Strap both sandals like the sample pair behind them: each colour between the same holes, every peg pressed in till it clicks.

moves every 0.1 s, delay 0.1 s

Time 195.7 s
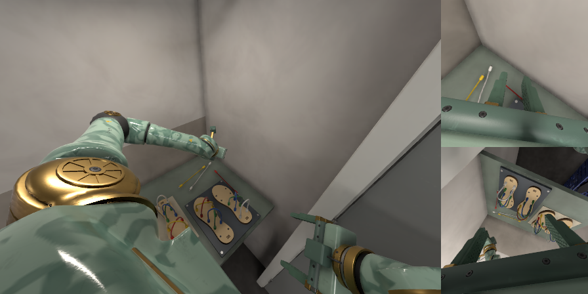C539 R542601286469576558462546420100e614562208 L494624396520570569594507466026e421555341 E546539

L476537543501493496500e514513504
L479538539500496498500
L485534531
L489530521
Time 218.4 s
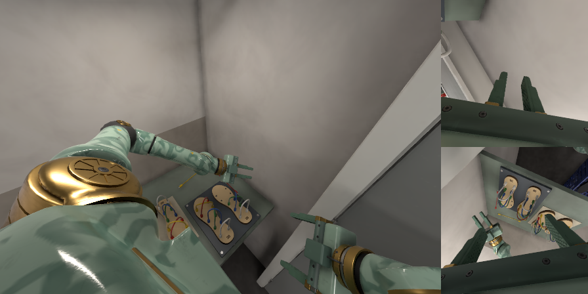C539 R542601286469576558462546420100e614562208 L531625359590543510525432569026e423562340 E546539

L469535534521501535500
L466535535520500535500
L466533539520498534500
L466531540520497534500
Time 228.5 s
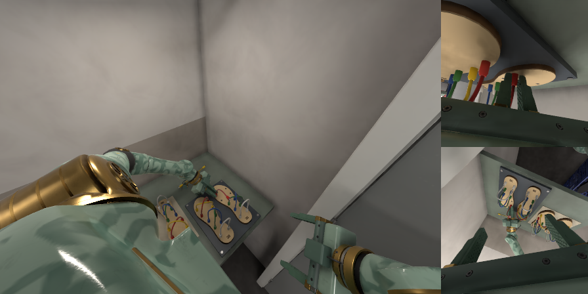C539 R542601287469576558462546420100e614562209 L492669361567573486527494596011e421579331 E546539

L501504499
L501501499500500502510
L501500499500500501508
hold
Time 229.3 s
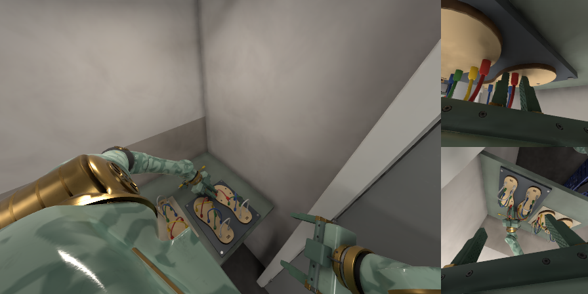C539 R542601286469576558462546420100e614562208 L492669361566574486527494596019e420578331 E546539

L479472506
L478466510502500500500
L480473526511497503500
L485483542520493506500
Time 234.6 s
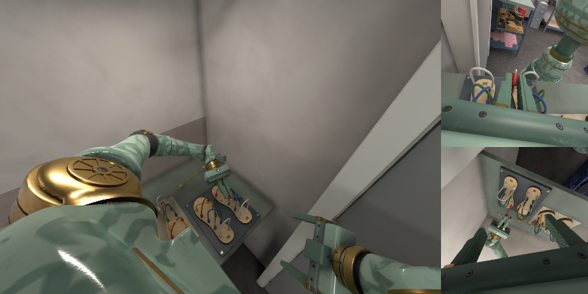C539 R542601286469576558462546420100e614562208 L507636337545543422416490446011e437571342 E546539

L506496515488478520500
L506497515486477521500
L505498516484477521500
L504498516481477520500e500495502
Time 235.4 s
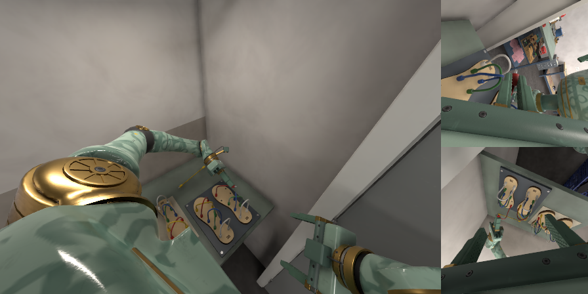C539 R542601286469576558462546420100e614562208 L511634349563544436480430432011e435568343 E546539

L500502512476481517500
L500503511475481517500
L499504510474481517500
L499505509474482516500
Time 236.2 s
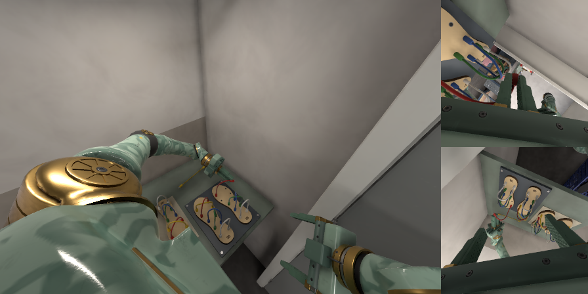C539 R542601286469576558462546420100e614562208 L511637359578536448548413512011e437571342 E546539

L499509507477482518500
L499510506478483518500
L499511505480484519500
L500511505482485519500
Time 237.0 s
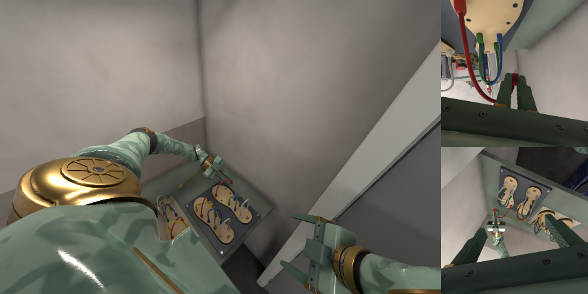C539 R542601286469576558462546420100e614562208 L511646364577551461559469575011e437569343 E546539

L501521500493492519500
L500524499495494516500
L499524500497496510500
L500521500
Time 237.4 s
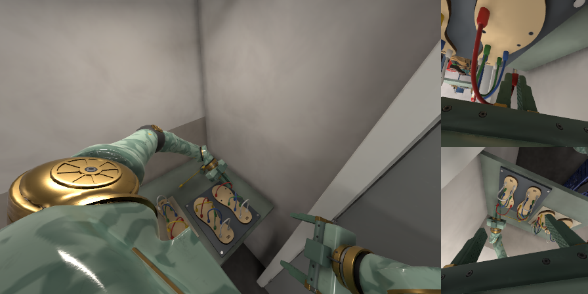C539 R542601286469576558462546420100e614562208 L511656364564567463552498585011e444568345 E546539

L500513499
L500504499
hold
hold
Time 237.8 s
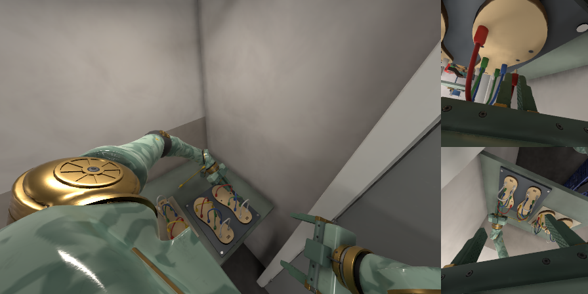C539 R542601286469576558462546420100e614562208 L511662364562569463551501586011e448572344 E546539

L499506500500500501500
L499512501500500502500
L500512500500500502500
L500507500
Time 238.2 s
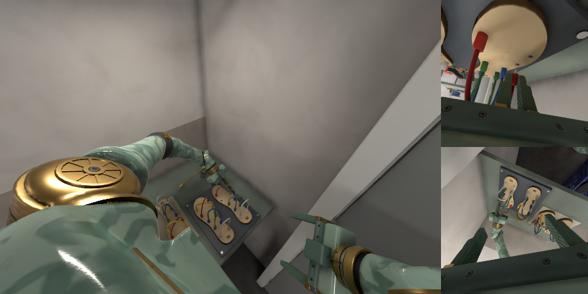C539 R542601286469576558462546420100e614562208 L511665365561570463551501586011e450574344 E546539

L499505499
L499504500
hold
hold
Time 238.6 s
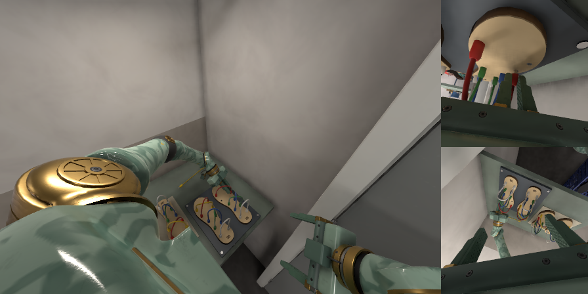C539 R542601286469576558462546420100e614562208 L511667365561570463551502586011e452576343 E546539

hold
L500505500
L500509499
L500510499
L500512499
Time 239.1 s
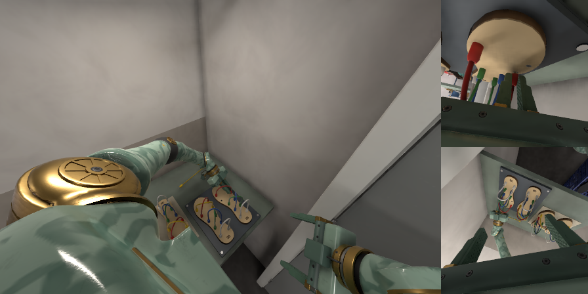C539 R542601286469576558462546420100e614562208 L511668365561570463551502586011e453578342 E546539

hold
hold
hold
L500504499
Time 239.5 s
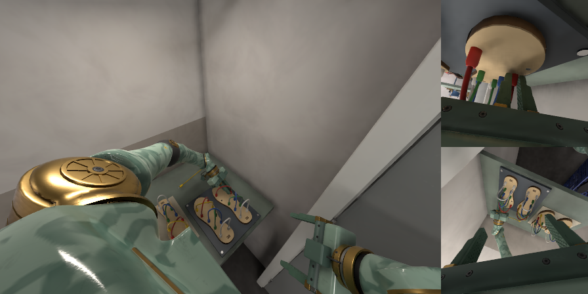C539 R542601287469576558462546420100e614562209 L511669365562569462551501586011e454579342 E546539

L500501499501500502510
L500500499500500502508
L500500499500500501500
L500499499
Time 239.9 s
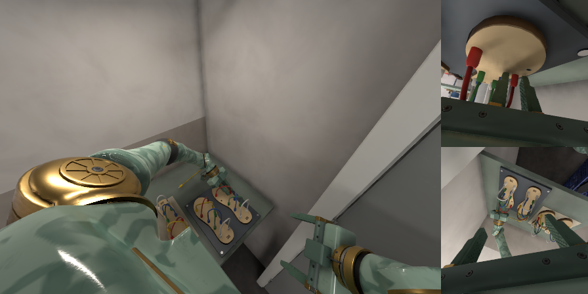C539 R542601286469576558462546420100e614562208 L511669364561570463551502586021e453578342 E546539

L499497500
L492490505
L485482510
L479474514502500497500
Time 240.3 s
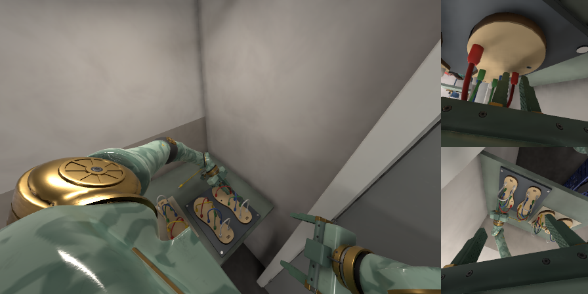C539 R542601286469576558462546420100e614562208 L510668365561570463551502586019e451577343 E546539

L475470518506499494512
L469476527514497489500
L464485537522496485500
L462497543530496488500
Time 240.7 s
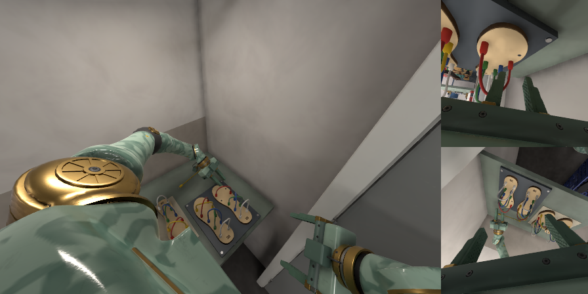C539 R542601286469576558462546420100e614562208 L499657374567568472549488587031e438569344 E546539

L464506546536496494500
L468509543539498504500
L473509538540501512500
L478507534540504518500
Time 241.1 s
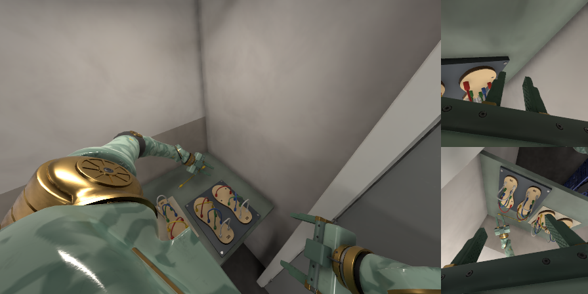C539 R542601286469576558462546420100e614562208 L484658392574567508544444570031e427570339 E546539

L482505529538506522500
L485502525536507525500
L487502523534508527500
L489501521533508528500
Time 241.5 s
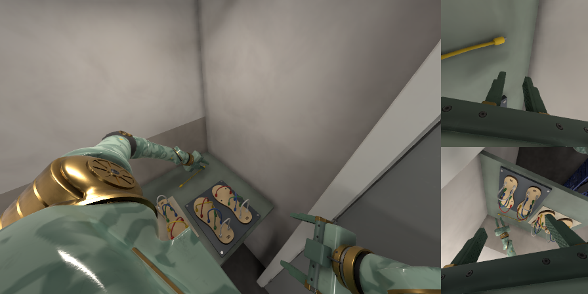C539 R542601286469576558462546420100e614562208 L476660404557573538565431534031e422569337 E546539

L492501518532508528500e503512496
L493502516530508527500e506517495
L494504513527507526500
L497504510522506521500
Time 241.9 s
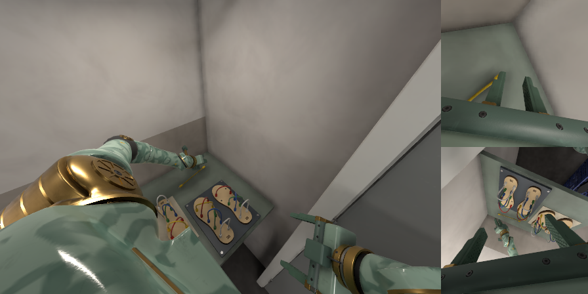C539 R542601286469576558462546420100e614562208 L471660413535566566590457496031e423573336 E546539

L498506506518504517500
L499507503515503514500
L500508502512502512500
L500506501507501507500
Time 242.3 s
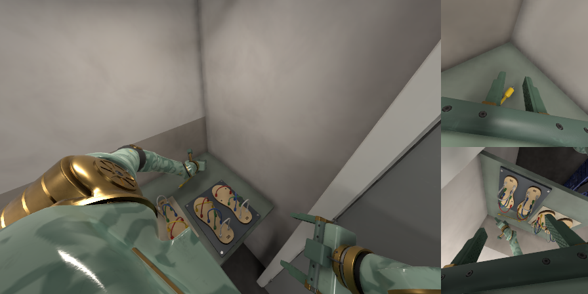C539 R542601286469576558462546420100e614562208 L470662417523551583597493478031e428580334 E546539

hold
L500500499501500500500
hold
hold
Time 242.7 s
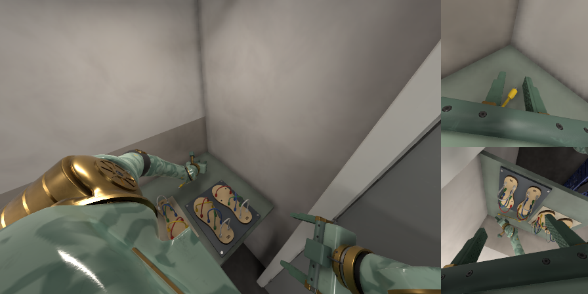C539 R542601286469576558462546420100e614562208 L470664417520546586597501477031e431583333 E546539

L503512499
L505523498499499500500
L504522498
L502515499
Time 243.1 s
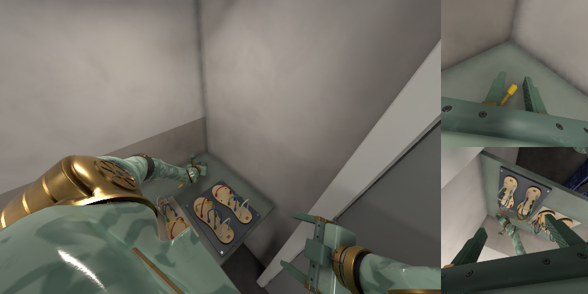C539 R542601286469576558462546420100e614562208 L471668417520546586597500477031e435588332 E546539

L500510499
L500507499
L500504499
hold
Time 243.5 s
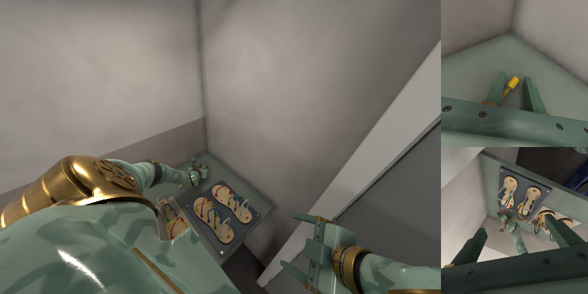C539 R542601286469576558462546420100e614562208 L471674417520547586597500478031e440592330 E546539

hold
L500501499499500500469
hold
hold
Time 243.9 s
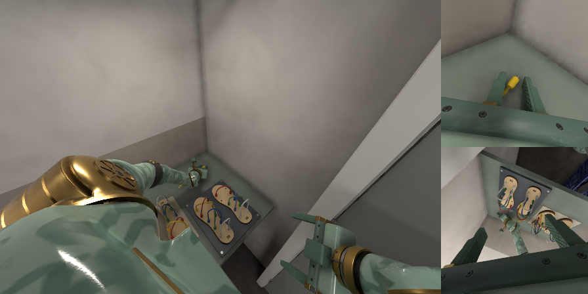C539 R542601286469576558462546420100e614562208 L471674417520546586597501478015e440592330 E546539

hold
hold
hold
hold
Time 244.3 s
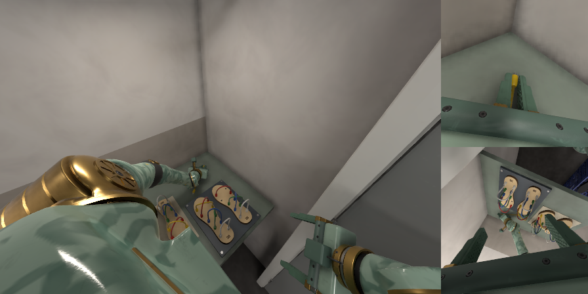C539 R542601286469576558462546420100e614562208 L471674417520547586597501478011e440592330 E546539

L500493500
L500482500
L499466499
L500454496
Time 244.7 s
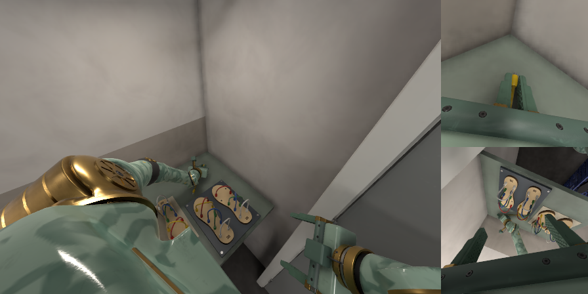C539 R542601286469576558462546420100e614562208 L471672417519547586597501478011e436589331 E546539

L500445490498501499500
L501441483494501498500
L501443474489500497500
L501447466486499497500
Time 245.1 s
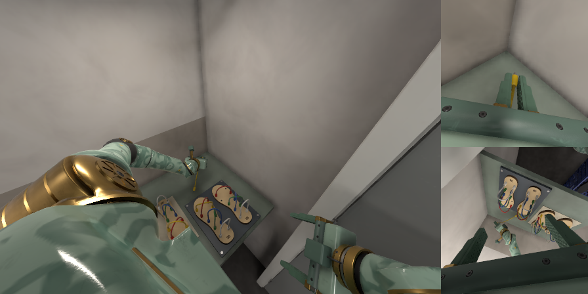C539 R542601286469576558462546420100e614562208 L471649412520550584597498478011e420570335 E546539

L502454460483497496500
L502462457481494495500
L503469455480488494500
L503475453479482494500
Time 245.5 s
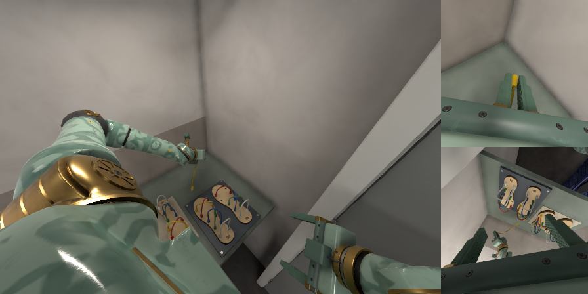C539 R542601286469576558462546420100e614562208 L472630396520568571598488485011e409549334 E546539

L504482450477475492500
L505486448476470491500
L506490449476465489500
L507495452477462488500
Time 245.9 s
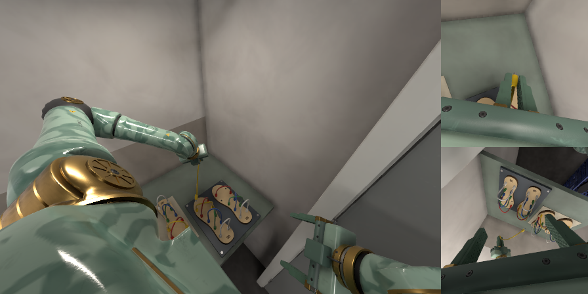C539 R542601286469576558462546420100e614562208 L473621375508586551594477524011e407542333 E546539

L509500456479461487500
L510504461481460487500
L511507467483459486500
L513511472485459485500
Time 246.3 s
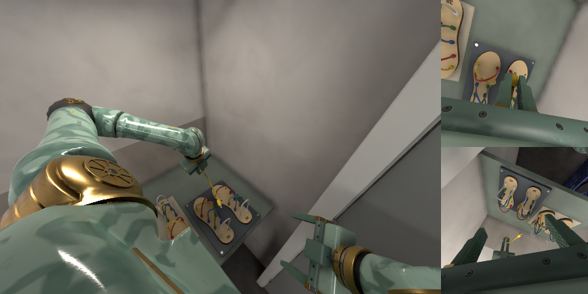C539 R542601286469576558462546420100e614562208 L476620358503596529566477571011e408543334 E546539

L515516477487459484500
L516520483489459484500
L518523491492460484500
L519526497495462484500
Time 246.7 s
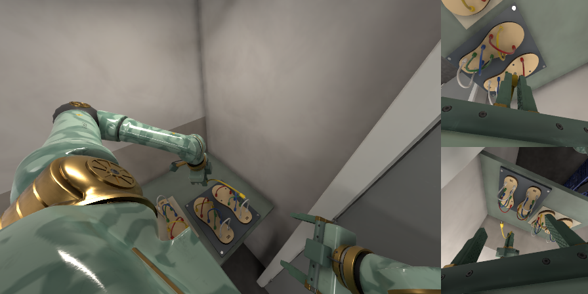C539 R542601286469576558462546420100e614562208 L483627346514598512499488599011e409546334 E546539

L520530503498465485500
L521534508500469486500e514526505
L521539513503473488500e517533504
L520541515504477490500
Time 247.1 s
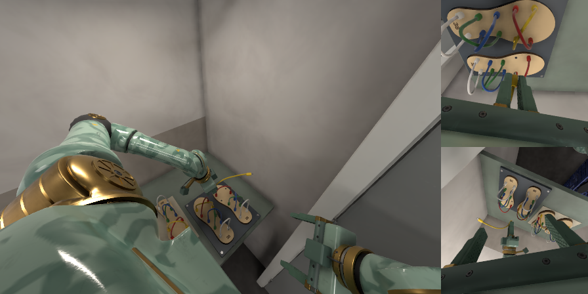C539 R542601286469576558462546420100e614562208 L492641347528594519448498585011e413555336 E546539

L514537512504485492500
L508529508504494495500
L504524505503499498500
L502521503502501499500
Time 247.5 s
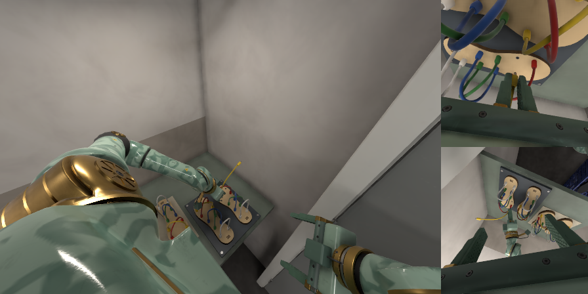C539 R542601286469576558462546420100e614562208 L498656352533590530430502571011e419569335 E546539

L501513502
hold
hold
hold
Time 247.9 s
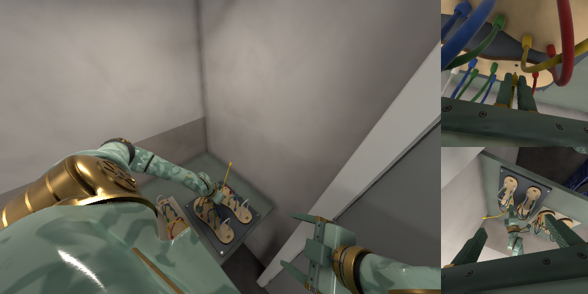C539 R542601286469576558462546420100e614562208 L499662353534589531430501572011e421573334 E546539

hold
hold
hold
L500506500499500501500
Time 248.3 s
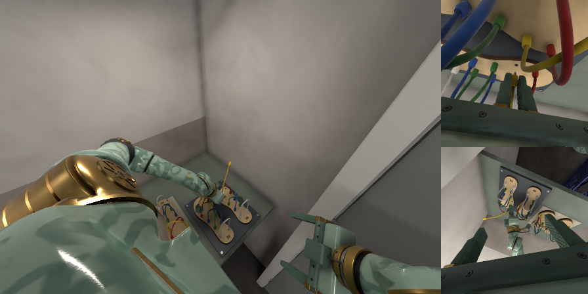C539 R542601286469576558462546420100e614562208 L499662353534589531431501572011e421573334 E546539

L500512500497500503500
L500512500
L500508499
L500506499
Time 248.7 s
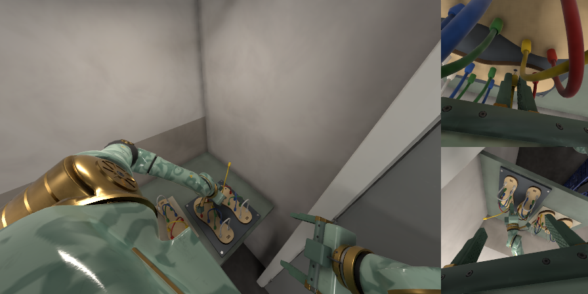C539 R542601286469576558462546420100e614562208 L499666353531590529430501572011e423575334 E546539

L500505500
hold
hold
hold
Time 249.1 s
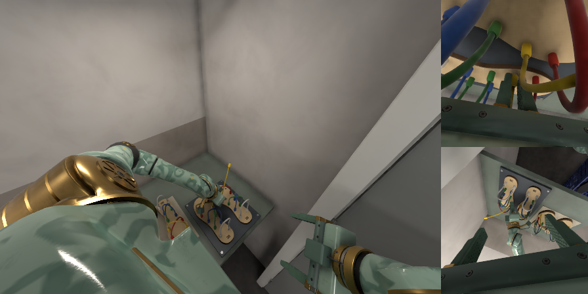C539 R542601286469576558462546420100e614562208 L499668354532590529431501572011e423576334 E546539

L500505499
L500508499
L500511500
L500512500
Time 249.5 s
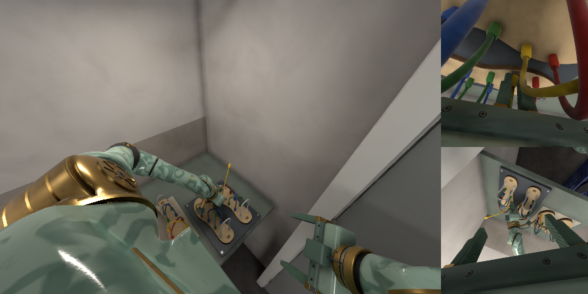C539 R542601287469576558462546420100e614562208 L499669354532590530430501572011e424577334 E546539

L500510500
hold
hold
L500504500498500501500
L500501500498500501510
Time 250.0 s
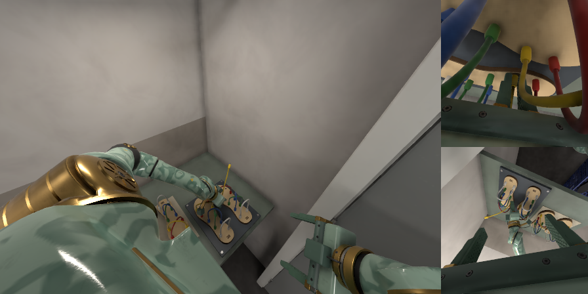C539 R542601287469576558462546420100e614562209 L499670354532590530431501572011e424578334 E546539

L500500500499500501508
hold
hold
L500497499
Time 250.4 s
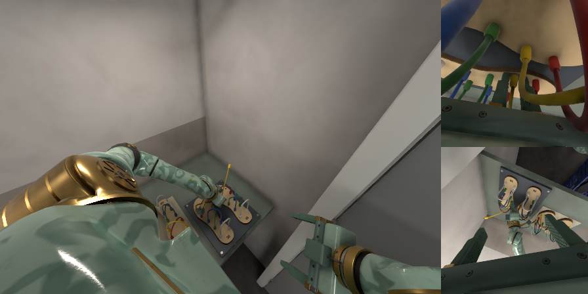C539 R542601286469576558462546420100e614562208 L499670353531590529431501572019e424577334 E546539

L496488496
L492477493
L488467489
L486463490501501501507
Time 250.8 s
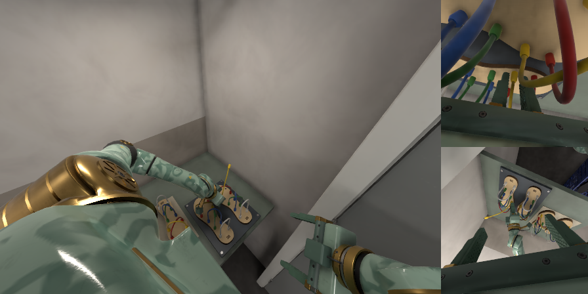C539 R542601286469576558462546420100e614562208 L498666352531591529430501572019e421574334 E546539

L486465501508509507500
L488470514517517513500
L490477522524523517500
L492483524528525519500
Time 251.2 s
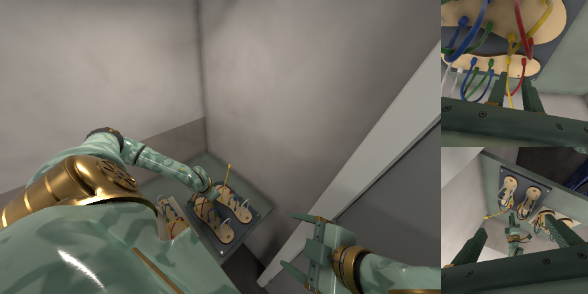C539 R542601286469576558462546420100e614562208 L492650352527589536441485579026e416564335 E546539

L494485523530526520500
L497485522531526520500
L499484520531526520500
L501484518531526519500
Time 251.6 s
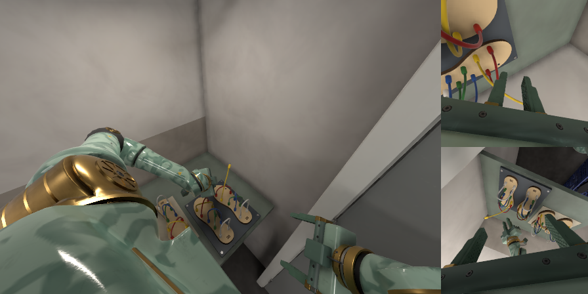C539 R542601286469576558462546420100e614562208 L489643362522575563484439578026e416565335 E546539

L503484515531526519500e501501500
L504484513531525519500
L506484511532524520500
L508486508532523520500
